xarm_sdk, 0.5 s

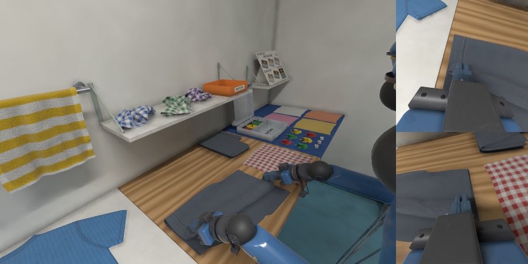R 420 -168 849, 86 0 -51, 0 -100 0, 4. L 506 234 836, 81 0 -59, 0 -100 -1, 3. Base. Camera 158 544 1408, 63 -66 -41, -74 -67 -6
right.set_servo_cartesian([419.9, -168.5, 849.4, 179.8, -59.1, 0.1])
right.set_gripper_position(38)
left.set_servo_cartesian([506.2, 234.3, 836.4, -179.5, -53.8, -0.4])
left.set_gripper_position(31)
base.move(0.0, 0.0, 0.0)

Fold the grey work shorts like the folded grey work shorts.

right.set_servo_cartesian([410.4, -168.7, 817.3, 180.1, -54.8, 0.1])
right.set_gripper_position(28)
left.set_servo_cartesian([500.8, 234.3, 815.3, -179.7, -52.1, -0.2])
left.set_gripper_position(56)
base.move(0.1, 0.0, 0.0)
